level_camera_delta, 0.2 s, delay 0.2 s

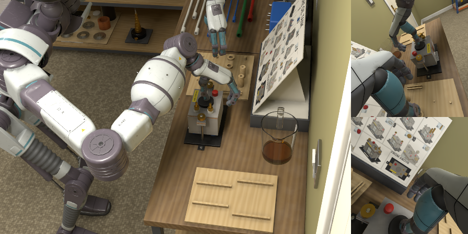R 55 1248 1373, -1 100 1, 98 1 -20, 59, tips 21 19 153, 30 98 154, 5 98 154. L 59 1208 1617, 0 100 1, -22 -1 98, 64, tips 21 -16 153, 34 -100 155, 9 -100 155. Base. Camera 2238, -5 70 72, 100 7 0

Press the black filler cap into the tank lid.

R500490499499500498501t500499500i500499500m500500500 L501500500500500500501t500500500i500500500m500500500 B500500500
